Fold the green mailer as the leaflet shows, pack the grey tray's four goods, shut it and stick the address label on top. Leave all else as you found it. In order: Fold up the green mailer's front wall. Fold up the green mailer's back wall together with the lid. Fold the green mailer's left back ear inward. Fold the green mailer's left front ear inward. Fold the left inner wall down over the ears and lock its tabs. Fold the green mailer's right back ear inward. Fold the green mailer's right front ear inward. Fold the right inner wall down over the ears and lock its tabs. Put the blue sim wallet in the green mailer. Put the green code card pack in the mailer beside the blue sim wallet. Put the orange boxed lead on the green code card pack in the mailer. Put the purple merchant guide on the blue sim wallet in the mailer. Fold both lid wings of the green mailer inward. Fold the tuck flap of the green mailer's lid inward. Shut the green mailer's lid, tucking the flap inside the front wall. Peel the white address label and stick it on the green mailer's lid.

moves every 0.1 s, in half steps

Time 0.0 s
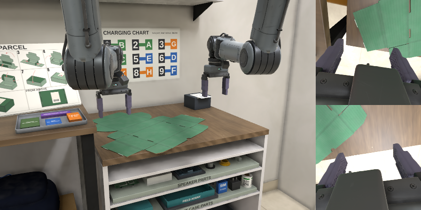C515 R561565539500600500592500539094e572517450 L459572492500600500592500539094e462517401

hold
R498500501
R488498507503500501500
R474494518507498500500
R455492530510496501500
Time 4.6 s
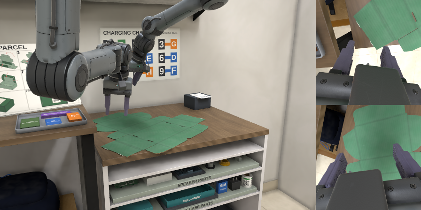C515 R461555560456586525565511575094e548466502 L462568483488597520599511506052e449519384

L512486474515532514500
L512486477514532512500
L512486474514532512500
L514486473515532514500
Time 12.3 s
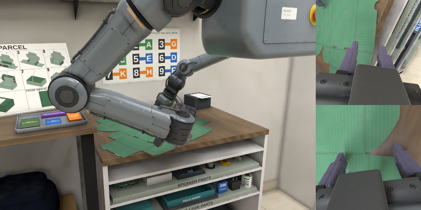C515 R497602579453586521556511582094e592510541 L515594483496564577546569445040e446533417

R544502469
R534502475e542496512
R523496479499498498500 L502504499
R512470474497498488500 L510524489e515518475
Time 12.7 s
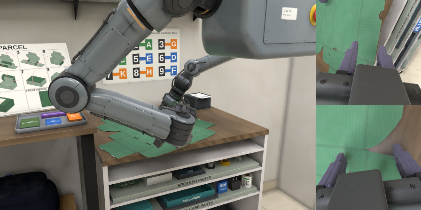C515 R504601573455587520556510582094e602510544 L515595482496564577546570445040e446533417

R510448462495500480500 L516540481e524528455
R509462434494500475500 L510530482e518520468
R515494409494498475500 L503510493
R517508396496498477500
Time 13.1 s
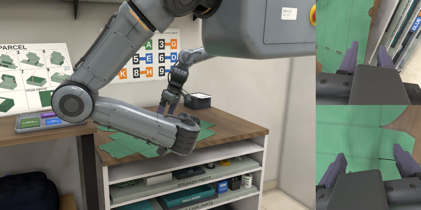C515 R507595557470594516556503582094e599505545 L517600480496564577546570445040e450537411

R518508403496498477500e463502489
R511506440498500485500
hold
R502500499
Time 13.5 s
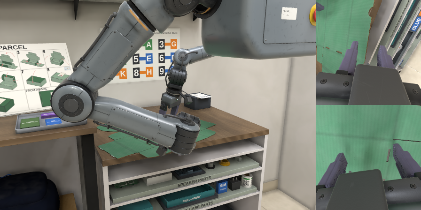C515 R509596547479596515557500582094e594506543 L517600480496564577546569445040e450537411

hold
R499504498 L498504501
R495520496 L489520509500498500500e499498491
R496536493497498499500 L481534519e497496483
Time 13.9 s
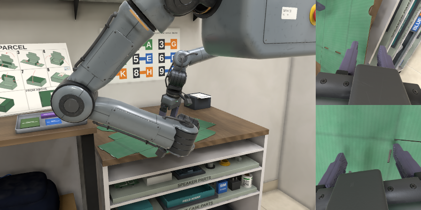C515 R508599546479597515556500583094e593507543 L516603481495564577546570445040e450537410

R497534495 L476528522e489490493
R499524498 L473512525
R498518501 L478500525
R501514502 L484496519
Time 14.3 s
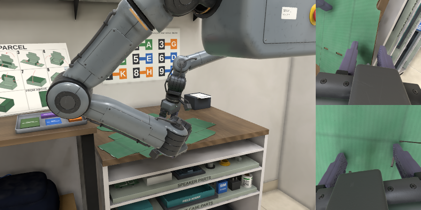C515 R508604546479597514556500583094e592509541 L511605487495564577546570445040e447534410

R502514499 L492494510
R502518499 L498486504
L497470502
L494456506499500498500
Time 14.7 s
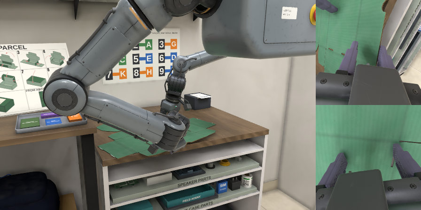C515 R508604546479597514556500583094e592509541 L510600488496564577546569445041e445532410

L485452514495500496500
R502518499 L481452523491498493500
L476456531488496491500
L477464535485496490500
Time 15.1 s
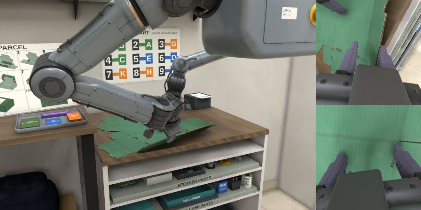C515 R508604546479597514557500582094e591510541 L506591492498571571551561439041e439524410

L476474533483496491500
L478482530484496493500
L478486525484494493500e485472521
L474490527483494491500
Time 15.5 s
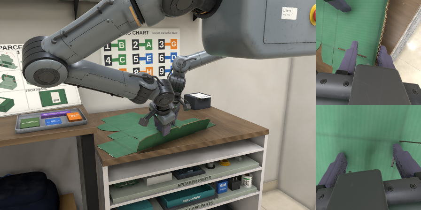C515 R508604546479597515557500582094e591510541 L503588497500578562555552434041e433516412

L472496531481496492500
L471500529479496492500
L468506533475496489500
L466512537474496488500
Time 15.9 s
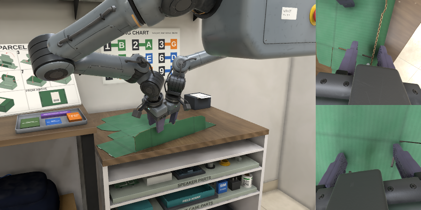C515 R508604546479597515557500582094e591510541 L496589504506589546560534428041e434514422

L466522537473496486500
L468528533470498485500
L473534528474498488500
L477536523480498491500
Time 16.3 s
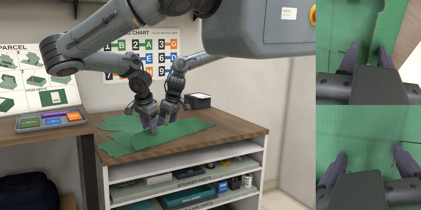C515 R508604546479597515557500582094e591510541 L491594511515595527564512424041e436513432

L483538518488500496500
L482544516
L484542512502498503500
L486538508
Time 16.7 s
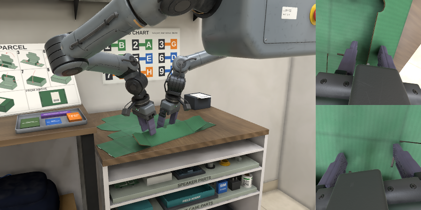C515 R508604546479597515557500582094e591510541 L490597512519596521564504423043e438513436

R500500500500500500500 L502498499501500502500
hold
hold
hold
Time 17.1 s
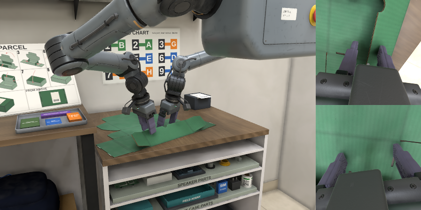C515 R508604546479597515557500582094e591510541 L490596512519596521564504423041e438514437

hold
L500504500503500501500
L500502500503500501503
hold
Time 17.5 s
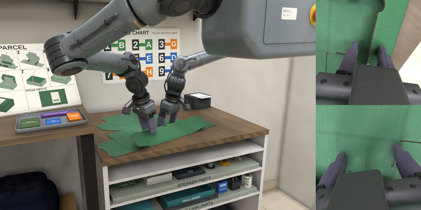C515 R508604546479597515557500582094e591510541 L490595512518596522564505423041e438513436

hold
hold
hold
hold
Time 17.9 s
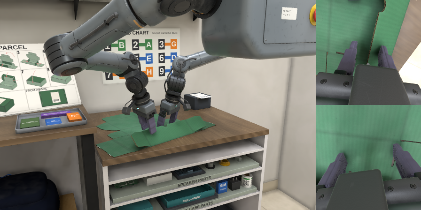C515 R508604546479597515557500582094e592510541 L490595512518596522564506423044e438513436

L500504500501500502496
L502502508501504506500
L509496515503506512500
L533480508504504514500
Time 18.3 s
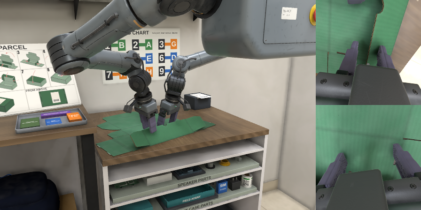C515 R507604546479597515557500582094e592510541 L491594514513596523561510422040e439513439

R501496502498500501460 L555470490502500511496
R504476507488502507460 L557482475498498508500
R506454513479506512460 L551498469492500507500e518492538
R511446519475508517500 L550504470491500505500e517476548
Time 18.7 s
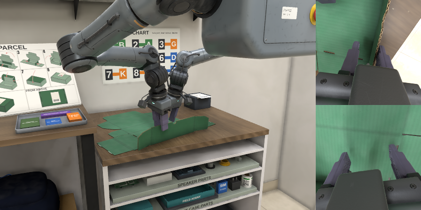C515 R508597548473596505559512580071e596508543 L503591508507598520561512421036e442513446

R513448518474506518471 L542504470492498507476e516472549
R524458516473506517500 L526510477497498507500e511486531
R531464516474506515500 L510514489503500505478
R539472518475506517500
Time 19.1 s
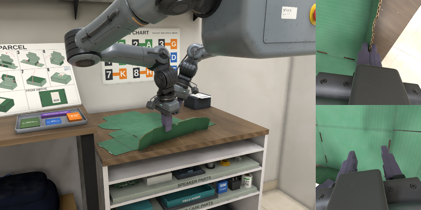C515 R514587552460591489560535572050e610506546 L508592505502598521561515422003e445509453

R546476522474506518500
R552480520473506517500
R549480519474506515500
R548478522475506517500
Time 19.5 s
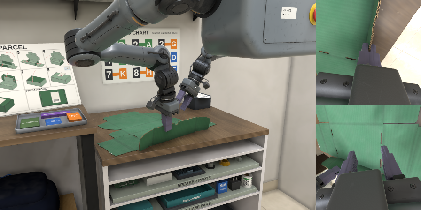C515 R525582557448581474557556560050e625506546 L508592505502598521561516422002e445509453

R550478521474506518500
R550478521473508517500
R549480519474506515500e540494492 L503508493
R550478521475506517500e535492495 L508496490499506494500
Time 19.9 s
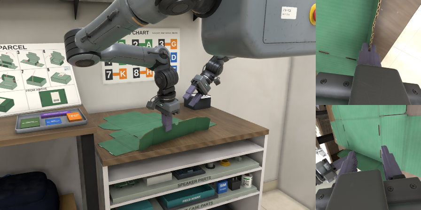C515 R536577562436567462551573545050e636506544 L508592504502598521560515422002e445509453

R551476523475506517500 L516482484501512490500
R549476524474506515500 L516472484504514488500
R547476523473506517500 L514468485503514486500
R544480523474506518500 L513466487503514486500
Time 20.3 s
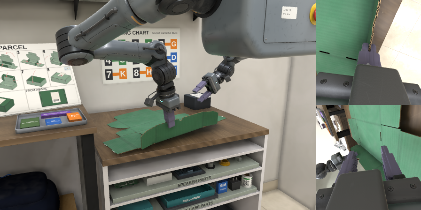C515 R547572567426550454542587526050e641505543 L511586501514597522553512416002e441508448

R540488520475506517500 L515466486504514488500
R530506515474506515500 L516468484504514488500
R517524509474506515500 L516468484504514488500
R507540503474506518500 L514468485504514488500
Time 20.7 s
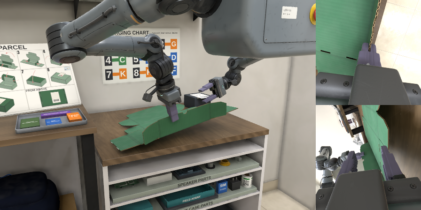C515 R553574570419530450531595507050e637508543 L515578497524594523544510411002e437506442

R500548500475506517500 L512470486503512489500
R497532499486504508500 L508482490
L503494498501502497500
hold
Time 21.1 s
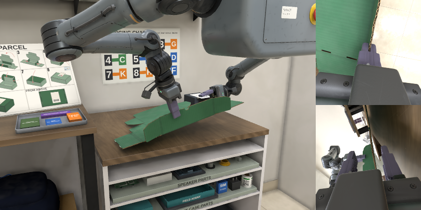C515 R553580570416521449526597498050e627512543 L516575495529593522540509409002e435504439

R503500501500500500500
hold
hold
R470514493497490502500e448506503
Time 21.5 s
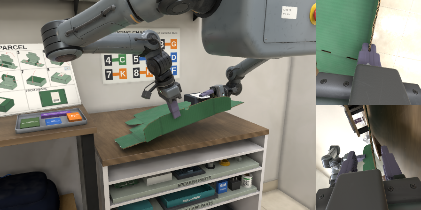C515 R553580570417520449525597497050e627512543 L516575496529593522540509409002e435504439

R441526484494480501500
R427524479493476504500
R434518479495478503500
R450514479496482500500
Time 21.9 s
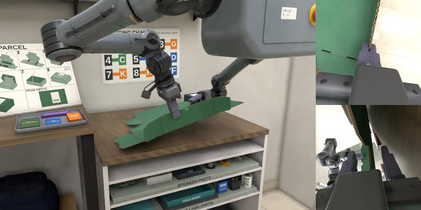C515 R538585565427516434524597497050e603517540 L516575496529593522540509409002e435504440

R464510482496486500500e445530468
R481506488e474518480 L502500499
Re493506492
hold
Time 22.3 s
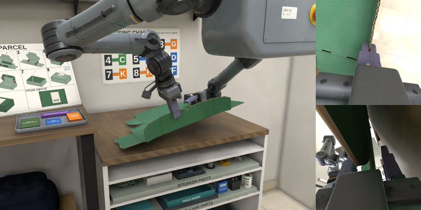C515 R534586563430515431524597497050e595521535 L516575495529593522540509409002e435504439

R501502502500500500460
R500502500500500500460
R500500500500500500460
hold
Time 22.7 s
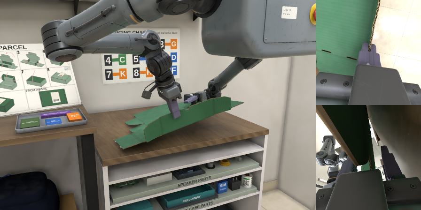C515 R535586563430515430524597497047e595522535 L516575495529593522540509409002e435504439

hold
R499500498500500500460
hold
hold
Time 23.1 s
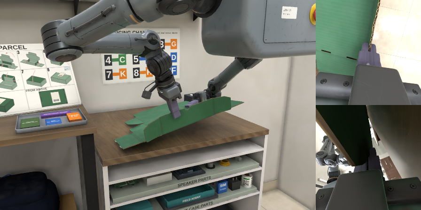C515 R534586563430515430524597497007e595522535 L516575495529593522540509409002e435504439

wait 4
L500500500500500500533
hold
hold
hold
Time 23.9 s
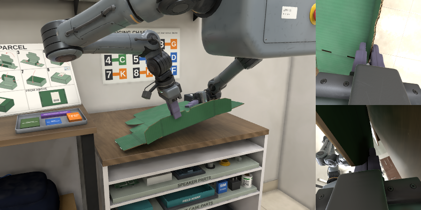C515 R534586563430515430524597497006e595522535 L516575495529593523540509409019e435504439

hold
hold
hold
hold
L496490498501494497500
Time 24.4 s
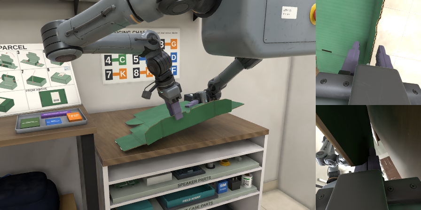C515 R534586563430515430524597497006e595522535 L516575495529593522540509409035e435504439

L491470493501482490500
R500502500506500506500e518494510 L486458492502474487500
R499506498518498515500e538486521 L482460494503472486500
R501506497527496518500 L481470500502470485465
